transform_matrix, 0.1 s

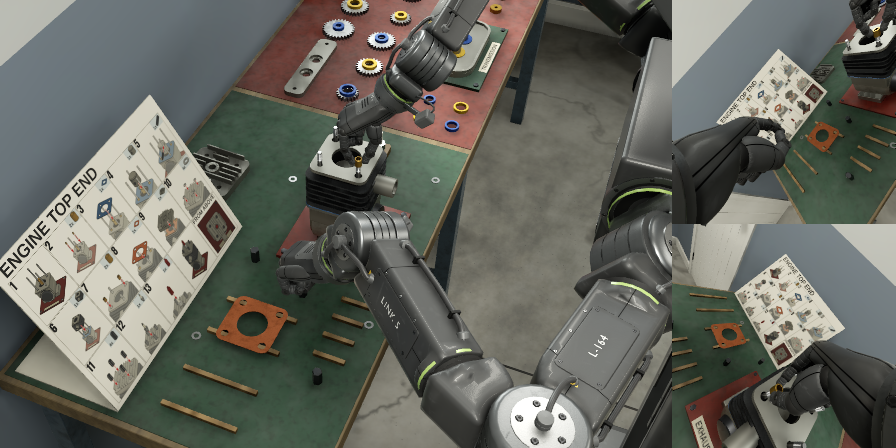R 506 -23 1035, 0 0 -100, 91 42 0, 2, tips 13 29 105, 13 48 105, 5 38 54, -8 35 48, -18 34 44. L 456 284 1072, 0 0 -100, -96 27 0, 0, tips 28 -65 79, 24 -92 102, 5 -34 54, -8 -32 49, -18 -32 46. Base. Camera 171 929 1954, 25 -64 -73, -93 -37 1
right matrix: -0.418 0.909 -0.003 0.506 0.909 0.418 0.000 -0.023 0.001 -0.003 -1.000 1.035; gripper: 0.002; thumb: 0.013 0.029 0.105; index: 0.013 0.048 0.105; middle: 0.005 0.038 0.054; ring: -0.008 0.035 0.048; little: -0.018 0.034 0.044
left matrix: -0.269 -0.963 -0.004 0.456 -0.963 0.269 0.003 0.284 -0.002 0.005 -1.000 1.072; gripper: 0.000; thumb: 0.028 -0.065 0.079; index: 0.024 -0.092 0.102; middle: 0.005 -0.034 0.054; ring: -0.008 -0.032 0.049; little: -0.018 -0.032 0.046
base: 0.000 0.000 0.000

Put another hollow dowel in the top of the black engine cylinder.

right matrix: -0.417 0.909 -0.003 0.506 0.909 0.417 0.000 -0.023 0.001 -0.002 -1.000 1.034; gripper: 0.000; thumb: 0.014 0.037 0.102; index: 0.014 0.041 0.103
left matrix: -0.269 -0.963 -0.003 0.457 -0.963 0.269 0.004 0.284 -0.003 0.004 -1.000 1.072; index: 0.024 -0.093 0.102; ring: -0.008 -0.031 0.049
